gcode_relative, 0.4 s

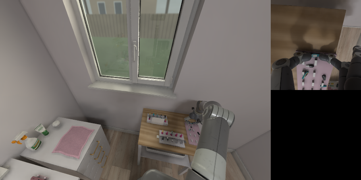R 738 -184 11, 0 -1 -100, 18 -98 1, 21, tips 0 -25 157, 30 119 162, 0 19 160, -30 116 164. Base. Camera 21 187 891, 74 28 -62, 35 -94 0

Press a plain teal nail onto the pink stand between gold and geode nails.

G91 G1 X0.2 Y-8.6 Z0.9 A0.0 B0.0 C-4.7 S18.9
M100 (index) 0.0 -0.5 -0.4
